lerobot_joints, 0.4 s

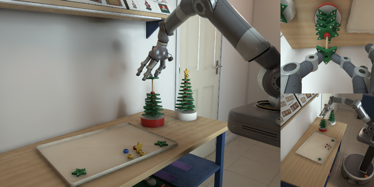R joints -36 38 -55 84 24 63 -134, 758 2 320, 38 0 -93, -1 100 0, 17, tips 0 -21 176, 30 95 176, 0 20 179, -30 94 176. Torso joints 731. Base. Camera -318 916 482, 78 -59 -20, -60 -80 -1
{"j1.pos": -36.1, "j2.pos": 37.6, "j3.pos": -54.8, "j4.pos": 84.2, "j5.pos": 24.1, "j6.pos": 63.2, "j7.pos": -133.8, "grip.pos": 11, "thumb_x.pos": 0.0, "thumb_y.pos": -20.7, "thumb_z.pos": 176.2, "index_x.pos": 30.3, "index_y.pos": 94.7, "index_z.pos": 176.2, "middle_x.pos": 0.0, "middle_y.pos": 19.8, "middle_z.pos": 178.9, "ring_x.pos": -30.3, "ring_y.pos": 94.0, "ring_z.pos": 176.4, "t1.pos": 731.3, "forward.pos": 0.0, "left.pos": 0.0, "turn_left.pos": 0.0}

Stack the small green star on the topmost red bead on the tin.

{"j1.pos": -35.9, "j2.pos": 37.9, "j3.pos": -54.1, "j4.pos": 85.0, "j5.pos": 25.0, "j6.pos": 61.7, "j7.pos": -133.8, "grip.pos": 2, "thumb_x.pos": 0.0, "thumb_y.pos": -0.2, "thumb_z.pos": 166.8, "index_x.pos": 30.3, "index_y.pos": 94.9, "index_z.pos": 176.1, "middle_x.pos": 0.0, "middle_y.pos": -12.5, "middle_z.pos": 163.0, "ring_x.pos": -30.3, "ring_y.pos": 94.0, "ring_z.pos": 176.5, "t1.pos": 731.3, "forward.pos": 0.1, "left.pos": 0.0, "turn_left.pos": 0.0}
